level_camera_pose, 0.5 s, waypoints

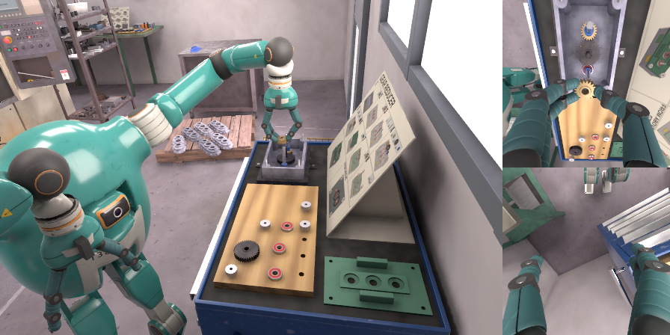R -303 461 388, 0 100 0, 60 0 80, 126, tips 0 -75 146, 12 74 147, -12 74 147. L 51 444 879, 0 100 -1, 97 0 -23, 19, tips 0 19 145, 12 -17 147, -12 -18 146. Base. Camera 1534, -4 52 85, 100 8 0
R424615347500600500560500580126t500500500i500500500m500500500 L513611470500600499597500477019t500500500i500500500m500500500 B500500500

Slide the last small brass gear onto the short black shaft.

L516613477500600500597500477005t500490497i500508498m500507498
